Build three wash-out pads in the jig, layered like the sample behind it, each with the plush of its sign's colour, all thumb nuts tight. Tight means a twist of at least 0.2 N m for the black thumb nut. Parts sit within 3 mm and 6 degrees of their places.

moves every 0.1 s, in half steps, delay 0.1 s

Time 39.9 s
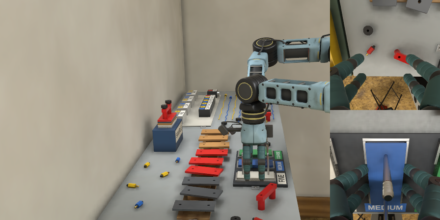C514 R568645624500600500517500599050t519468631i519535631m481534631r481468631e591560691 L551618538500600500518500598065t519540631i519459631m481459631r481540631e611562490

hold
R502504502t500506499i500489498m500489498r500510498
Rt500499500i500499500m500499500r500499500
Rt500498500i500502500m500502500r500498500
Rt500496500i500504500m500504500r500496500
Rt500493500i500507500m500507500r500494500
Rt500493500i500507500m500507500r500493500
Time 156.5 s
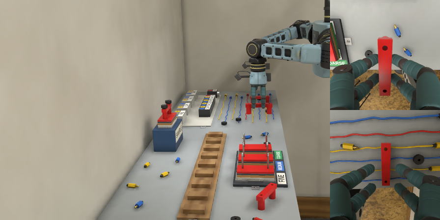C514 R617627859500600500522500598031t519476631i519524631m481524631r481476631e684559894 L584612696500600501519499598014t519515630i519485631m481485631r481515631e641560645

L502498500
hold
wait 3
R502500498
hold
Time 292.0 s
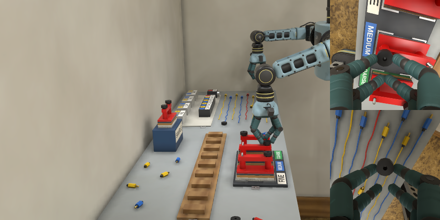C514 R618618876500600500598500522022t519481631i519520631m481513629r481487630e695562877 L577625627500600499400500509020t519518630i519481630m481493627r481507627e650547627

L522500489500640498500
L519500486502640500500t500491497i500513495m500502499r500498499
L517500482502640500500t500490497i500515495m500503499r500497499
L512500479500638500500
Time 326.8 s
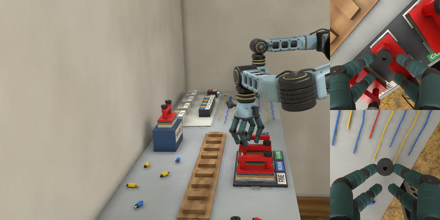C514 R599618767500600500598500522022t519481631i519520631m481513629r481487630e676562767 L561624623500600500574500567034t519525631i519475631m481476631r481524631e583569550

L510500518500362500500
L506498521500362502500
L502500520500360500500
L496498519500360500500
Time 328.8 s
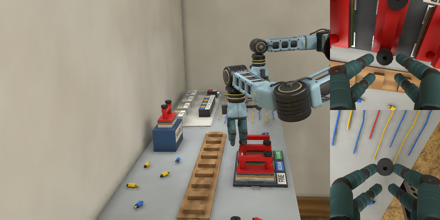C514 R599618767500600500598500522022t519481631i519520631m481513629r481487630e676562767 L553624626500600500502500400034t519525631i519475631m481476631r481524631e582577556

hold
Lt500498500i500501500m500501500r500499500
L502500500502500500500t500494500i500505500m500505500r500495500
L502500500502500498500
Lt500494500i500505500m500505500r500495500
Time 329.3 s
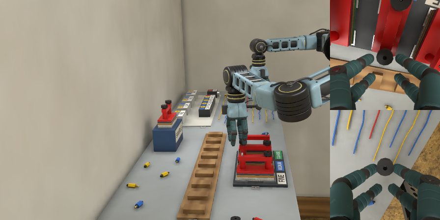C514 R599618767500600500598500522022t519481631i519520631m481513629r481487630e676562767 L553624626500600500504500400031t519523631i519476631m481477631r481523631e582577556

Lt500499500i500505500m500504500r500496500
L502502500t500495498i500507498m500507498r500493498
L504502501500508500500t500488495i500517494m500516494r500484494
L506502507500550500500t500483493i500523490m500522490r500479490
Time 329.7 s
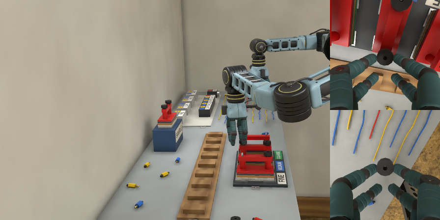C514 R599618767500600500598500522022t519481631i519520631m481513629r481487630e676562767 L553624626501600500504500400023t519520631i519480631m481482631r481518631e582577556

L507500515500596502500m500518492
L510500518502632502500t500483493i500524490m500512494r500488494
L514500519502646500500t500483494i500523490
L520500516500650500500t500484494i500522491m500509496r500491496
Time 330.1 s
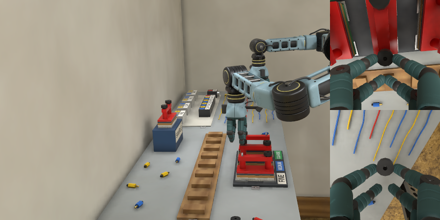C514 R598618767500600500598500522022t519481631i519520631m481513629r481487630e676562767 L553625628500600500461500408020t519518630i519482630m481494626r481506626e581576557

L523500512500650500500t500485495i500520492m500508497r500492497
L524498507500650502500t500486495i500519492m500506497r500494497
L525500503502650500500t500487496i500518493m500505498r500495498
L526500497502650500500t500488496i500516494m500503498r500497498
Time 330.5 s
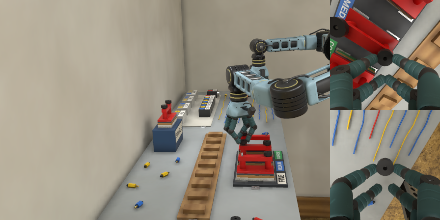C514 R599618767500600500598500522022t519481631i519520631m481513629r481487630e676562767 L556625631500600500404500473020t519518630i519482630m481494627r481506627e580575558

L525500491502648500500t500490497i500514495m500502499r500498499
L521500485500648500500i500513496m500501500r500499500
L519500482500648502500t499491497i500512496m500500501r500500501e505484483
L516500478500650500500t499491498e505482483
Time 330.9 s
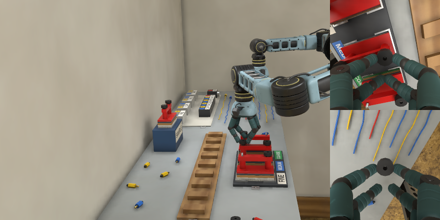C514 R599618767500600500598500522022t519481631i519520631m481513629r481487630e676562767 L560625630500600500419500558020t519518631i519481631m481493627r481507627e580573556

L511500475502650500500t499492498i500512496m500499500r500501500
L505500474502650500500t500493498i500510497m500498500r500502500
L499500474502650500500t500495499i500508498m500496501r500504501
L495500475500650500500t500496499i500506498m500495502r500505502
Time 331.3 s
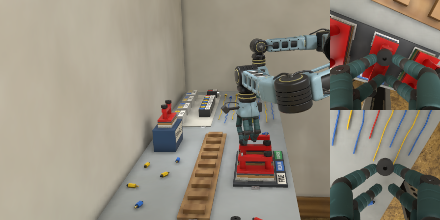C514 R599618767500600500598500522022t519481631i519520631m481513629r481487630e676562767 L562625627500600500495500600021t518517631i519481631m481492628r481508628e582571553

L489500478500648500500i500505499m500495502r500505502
L484502481500648500500t500496499
L480502484502650500500
L479500488502650500500i500506498
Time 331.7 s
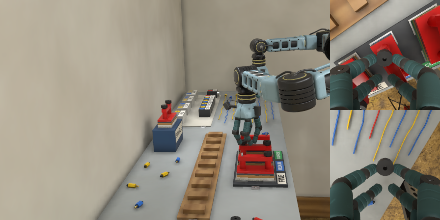C514 R599618767500600500598500522022t519481631i519520631m481513629r481487630e676562767 L561625623500600500574500567021t519518631i519480631m481487630r481513629e583569550

L478500492500650502500i500506498m500500499r500499500
L477500499500650502500e493486508
L478500505500650502500i500506498m500501499
L479500508500650500500t500494498i500507497m500502499r500498499
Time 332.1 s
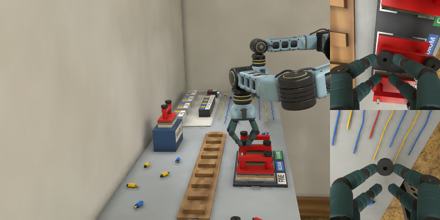C514 R599618767500600500598500522022t519481631i519520631m481513629r481487630e676562767 L557625622500600500599500484021t519518631i519481631m481487629r481513630e583568550

L482500512500640500500t500493498i500508497m500503499r500497499
L490500510500600500500i500509497m500503499
L495500505t500492497i500510497m500504499r500497498
Li500509497r500498499
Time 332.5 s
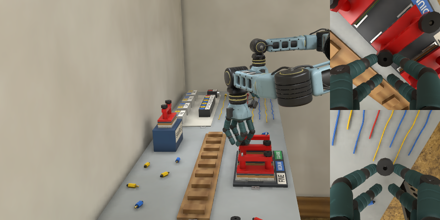C514 R599618767500600500598500522022t519481631i519520631m481513629r481487630e676562767 L554625624501600500556499417020t519518631i519482630m481489628r481511629e581567553

Lt500493498m500501500
hold
Lt500494498i500507498
Lt500498499i500502499
L502498498t500501500i500499500m500499500r500501500
Lt500503500i500497500m500497500r500504500
L502496498502492500500t500505500i500495500m500494500r500506500
L507496492500454500500t499506500i500493500m500489502r500511502
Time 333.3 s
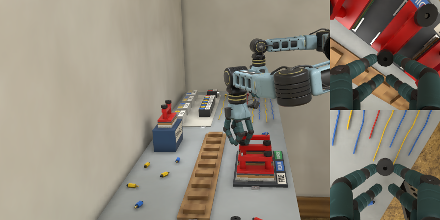C514 R599618767500600500598500522022t519481631i519520631m481513629r481487630e676562767 L553625624501600500549499413024t519520631i519480631m481490628r481510628e581566553

L512498487500410500500t499504500i500496501m500489503r500511503
L519498484500376500500t499501500m500490503r500510503
L521500485500364500500
L523500491500362500500m500496501
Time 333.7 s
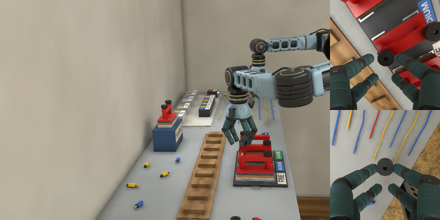C514 R599618767500600500598500522022t519481631i519520631m481513629r481487630e676562767 L555625623501600500581500441034t518525631i519475631m481480630r481521630e582567551

L523500495500362500500r500502500
L523500501500362500500e502502498
L523498503500362500500m500499500r500501500
L520498508500360500500
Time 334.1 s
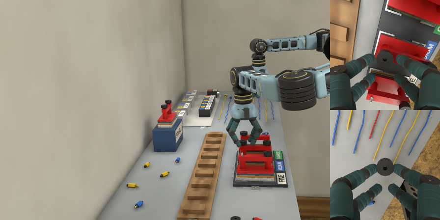C514 R599618767500600500598500522022t519481631i519520631m481513629r481487630e676562767 L559625622500600500598500519033t518525631i519475631m481476631r481524631e583568549

L519498512500360500500
L515500515500360498500
L512500518500362498500
L508500519500362498500
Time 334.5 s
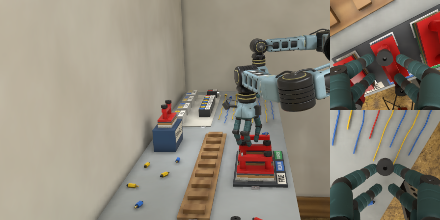C514 R599618767500600500598500522022t519481631i519520631m481513629r481487630e676562767 L562624624500600500552500586033t518525631i519475631m481476631r481524631e583569550

L502500520500362500500
L498500519498362500500
L494500520498362500500
L489498517500360500500e492504520
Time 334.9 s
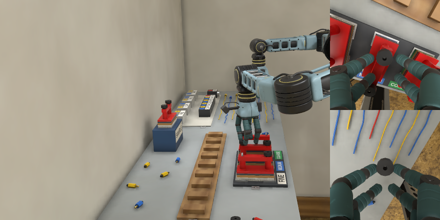C514 R599618767500600500598500522022t519481631i519520631m481513629r481487630e676562767 L562625628501600500472500596033t518525631i519475631m481476631r481524631e581572554

L486498513500360500500
L484498510500362500500
L483500506500362500500
L480500500500362500500
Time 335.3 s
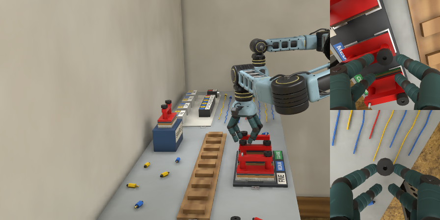C514 R599618767500600500598500522022t519481631i519520631m481513629r481487630e676562767 L560624631501600500410501544033t518525631i519475631m481476631r481524631e580573557

L479500496500362500500
L480500492500362500500
L481498490498362500500
L487500484498360500500
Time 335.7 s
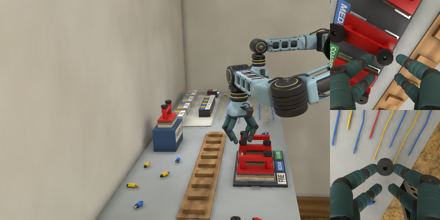C514 R599618767500600500598500522022t519481631i519520631m481513629r481487630e676562767 L556625631501600500407501463033t518525631i519475631m481476631r481524631e580575558

L488500480500360500500
L491500477500362500500
L495500477500370500500
L498498482500408500500
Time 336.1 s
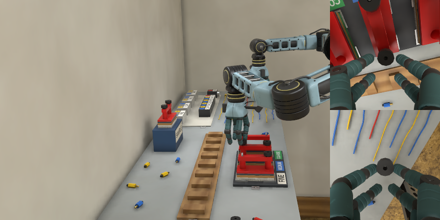C514 R599618767500600500598500522022t519481631i519520631m481513629r481487630e676562767 L553625628500600500465501406033t518525631i519475631m481476631r481524631e581577557

L502498489500452500500
hold
hold
hold
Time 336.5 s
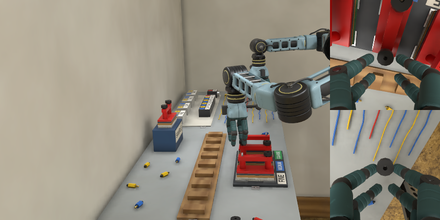C514 R599618767500600500598500522022t519481631i519520631m481513629r481487630e676562767 L553624626501600500505500400033t518525631i519475631m481476631r481524631e582577556

L502500498t500495500i500506500m500505500r500495500
L502502498498500502500
Lt500495500i500506500m500505500
L502502498t500496500i500504500m500504500r500496500
L500502498t500492497i500512495m500512496r500489496
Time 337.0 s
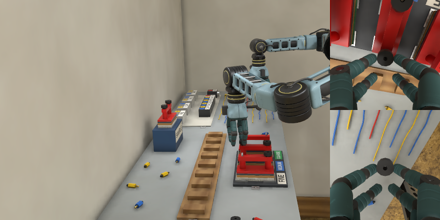C514 R599618767500600500598500522022t519481631i519520631m481513629r481487630e676562767 L553625626500600500505500400025t518521631i519480632m481480631r481520631e582578556

L500502500500508500500t500482492i500528486m500526487r500474488
L501502506500550500500t500475487i500537478m500534479r500466480e495492505
L505500513500596500500t500478490i500533482m500524486r500477487
L508500519500632500500t500479491i500532483m500517491r500484491
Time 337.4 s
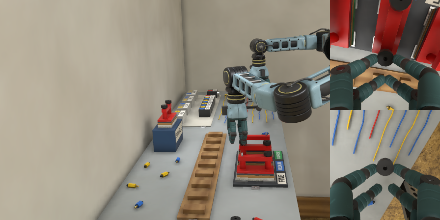C514 R599618767500600500598500522022t519481631i519520631m481513629r481487630e676562767 L553625627500600499497499400020t518518630i519482630m481495625r481506626e582577556

L512500520500646500500t500481492i500530484m500515492r500485492
L518500517500650500500t500481493i500529486m500514493r500486493
L521498512500650500500t500482493m500513493r500487493
L524500507500648500500t500483494i500527488m500512494r500488494
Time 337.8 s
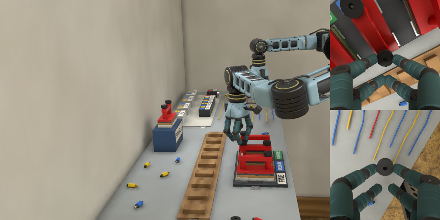C514 R599618767500600500598500522022t519481631i519520631m481513629r481487630e676562767 L554625630500600500425499434019t518518630i519482630m481495626r481506626e580575558

L525500501500648500500t500484494i500526489m500511495r500489495
L524500497500650500500t500485495i500524490m500509496r500491496
L523500491500650498500t500486495i500523490m500508496r500492496
L521500485500650498500t500488496i500521491m500506497r500494497
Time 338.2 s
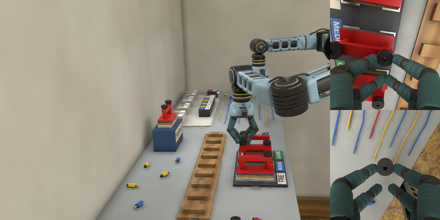C514 R599618767500600500598500522022t519481631i519520631m481513629r481487630e676562767 L558625631499600500401499517020t519518630i519482631m481495627r481506627e580574558

L519500482500648500500t500489497i500519493m500504498r500496498
L514500479500650500500t500491497i500517494m500503499r500497499
L509500476500650500500i500516494m500502499r500498499e507482476
L505500474500650500500t500492498i500515495m500501500r500499500
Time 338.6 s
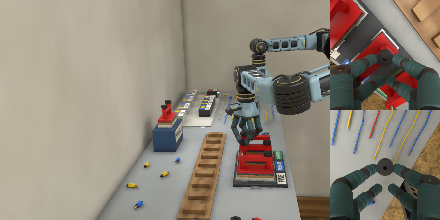C514 R599618767500600500598500522022t519481631i519520631m481513629r481487630e676562767 L562625629500600500452500587020t519518630i519481631m481494627r481507627e581572555

L499500474500648500500t500493498i500514495m500499500r500501500
L493500475500648498500i500513496
L489502478500650498500t500493498i500512496m500498500r500502500
L484500481500650500500t500494498
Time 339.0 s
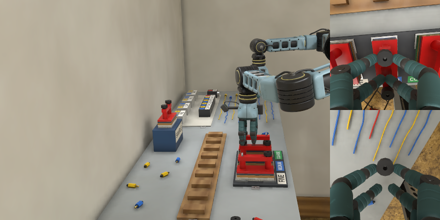C514 R599618767500600500598500522022t519481631i519520631m481513629r481487630e675562767 L562625625500600500538500593021t519518631i519481631m481493627r481508627e582569551

L480500484500650500500t500493498i501513496m500501500r500499500
L477500488500648500500t500491497i501515494m500503499r500497499
L476502495500648500500t500489496i501518493m500505498r500495498
L478502501500650500500
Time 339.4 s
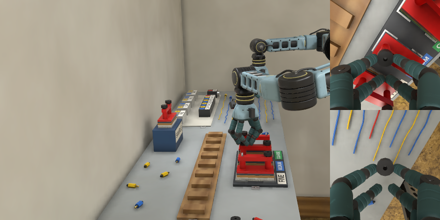C514 R599618767500600500598500522022t519481631i519520631m481513629r481487630e675562767 L559625622500600500596500528021t519519631i519482631m481493627r481508627e583568549

L478500505500650500500t500490497i501516494m500503499r500497499e491488514
L480500510500650500500i501515494
L484500513500642500500
L490500510500600500500
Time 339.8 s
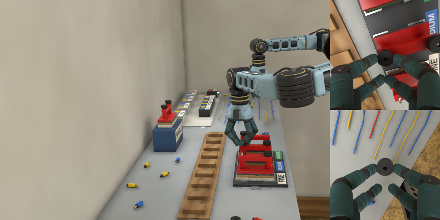C514 R599618767500600500598500522022t519481631i519520631m481513629r481487630e676562767 L555625623500600500582500443020t519519631i519482631m481494627r481507627e582566551

Li501514495m500501499r500499499
L500500500500516502500t499491498i501513496m500501500r500499500
Li501513496m500500499
Li501513496m500501500r500499500
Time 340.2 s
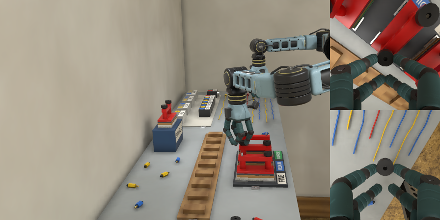C514 R599618767500600500598500522022t519481631i519520631m481513629r481487630e676562767 L553625624500600500550500413020t519519631i519482631m481493627r481507627e581566553

Lt500494498i501510497m500501500r500500499
Lt500498499i500504499m500501500r500500499
Lt500501500i500499500m500499500r500501500
Lt500503500i500497500m500497500r500503501
L502498498t500505500i500495500m500494500r500505501
L502498498t500506500i500493500m500488502r500512502
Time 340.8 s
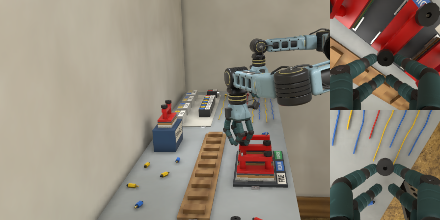C514 R599618767500600500598500522022t519481631i519520631m481513629r481487630e676562767 L553625624500600500550500413025t518521631i519480631m481492627r481509627e581566553

Lt500504500i500496500m500487503r500512503
Lt500501500m500489503r500511503
Lm500492502r500507502
hold
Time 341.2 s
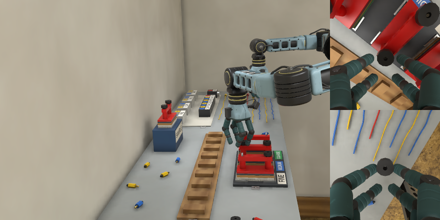C514 R599618767500600500598500522022t519481631i519520631m481513629r481487630e676562767 L553625624500600500550500413034t518525631i519475631m481479630r481521630e581566553

L502498498500492500500
L507498492500450500500r500502500
L514498487500402500500
L519500484500368500500
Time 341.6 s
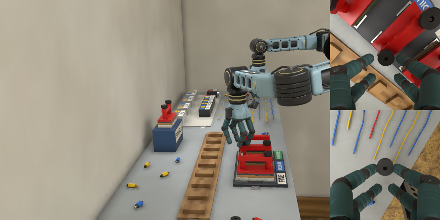C514 R599618767500600500598500522022t519481631i519520631m481513629r481487630e676562767 L554625624500600500562500422034t518525631i519475631m481476631r481524631e581566552

L523500485500354500500
L525500491500352500500
L524498497500350500500e504500491
L523500503500350500500
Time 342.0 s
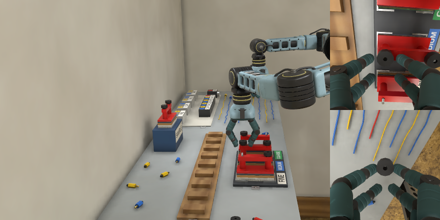C514 R599618767500600500598500522022t519481631i519520631m481513629r481487630e676562767 L557625622500600500600500496034t518525631i519475631m481476631r481525631e583567550

L524500507500350500500
L521498512500352502500
L517498515500352502500
L514500518500350500500
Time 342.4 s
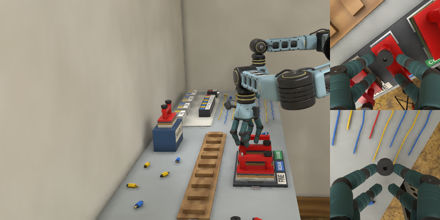C514 R599618767500600500598500522022t519481631i519520631m481513629r481487630e676562767 L561625624500600500566500575034t518525631i519475631m481476631r481525631e583568550

L508500521502350500500
L503500522502350500500
L498500521500352500500
L492498520500352500500
